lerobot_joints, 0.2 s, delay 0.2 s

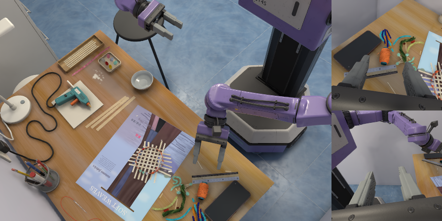R joints 77 81 97 108 139 88 -118, 412 -202 260, -21 96 -21, 98 21 0, 47. L joints 87 30 77 94 4 104 73, 633 168 112, 66 40 -64, 52 -85 1, 66. Torso joints 655. Camera 866 398 1103, -24 -41 -88, -73 67 -12
{"right_j1.pos": 76.9, "right_j2.pos": 80.5, "right_j3.pos": 96.7, "right_j4.pos": 107.8, "right_j5.pos": 139.2, "right_j6.pos": 88.2, "right_j7.pos": -118.0, "right_grip.pos": 50, "left_j1.pos": 86.9, "left_j2.pos": 30.1, "left_j3.pos": 77.1, "left_j4.pos": 94.5, "left_j5.pos": 3.7, "left_j6.pos": 103.8, "left_j7.pos": 73.0, "left_grip.pos": 70, "t1.pos": 655.1}

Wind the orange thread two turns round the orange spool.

{"right_j1.pos": 76.9, "right_j2.pos": 80.6, "right_j3.pos": 96.7, "right_j4.pos": 107.8, "right_j5.pos": 139.2, "right_j6.pos": 88.2, "right_j7.pos": -118.1, "right_grip.pos": 50, "left_j1.pos": 87.5, "left_j2.pos": 30.0, "left_j3.pos": 77.1, "left_j4.pos": 94.9, "left_j5.pos": 3.9, "left_j6.pos": 104.6, "left_j7.pos": 72.6, "left_grip.pos": 70, "t1.pos": 655.1}
